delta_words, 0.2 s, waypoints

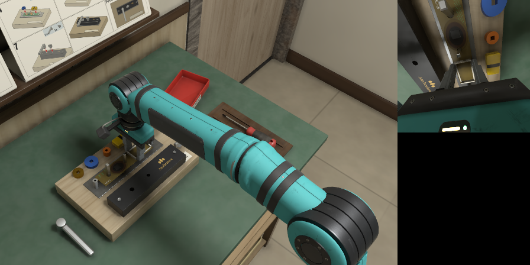R -107 920 722, 0 100 0, -78 1 63, 37. Base. Camera 992, 6 75 66, 100 -8 0

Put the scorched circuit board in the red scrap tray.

R up 40 close 8 B500500500
